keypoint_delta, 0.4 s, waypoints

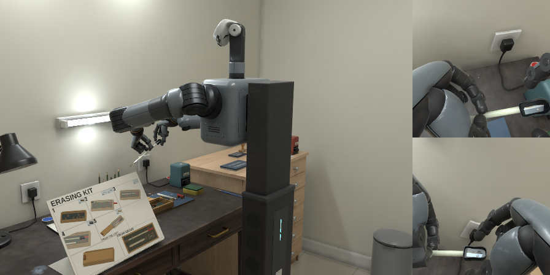R -237 405 2045, -25 96 9, -52 -21 83, 25, tips 17 18 123, 26 75 125, 6 44 74, -13 40 66. L -285 450 2006, 63 74 22, 71 -43 -56, 0, tips 17 -37 108, 24 -51 110, 6 -45 63, -14 -43 56. Base. Camera 696, 0 19 98, 100 0 0

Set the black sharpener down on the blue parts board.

R498498496499498512509502496t500506500i500493500m500500499r500500500 L500500500500501501500501501t507478488i499524474m500500500r500500500 B500500501
